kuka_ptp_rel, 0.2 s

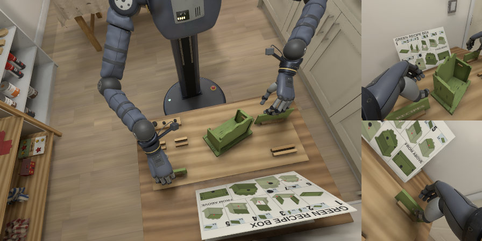R joints 40 34 -34 88 34 -69 17, 644 -244 910, 4 -4 -100, 98 18 3, 33, tips 15 23 124, 21 71 125, 4 70 126, -13 71 121, -27 72 109. L joints 34 66 -48 119 51 -34 54, 519 190 982, 14 -51 -85, -97 12 -23, 33, tips 15 -23 125, 21 -71 126, 4 -70 125, -12 -71 122, -27 -73 109. Torso joints 738. Camera 816 -138 1685, -43 -1 -90, 24 96 -12

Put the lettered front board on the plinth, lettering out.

R: PTP_REL {A1 -0.04, A2 0.03, A3 0.00, A4 0.22, A5 -0.07, A6 -0.10, A7 0.12}
L: PTP_REL {A1 1.74, A2 4.24, A3 -5.36, A4 -5.98, A5 16.62, A6 6.38, A7 -20.75}
L: GRIP(32.2)
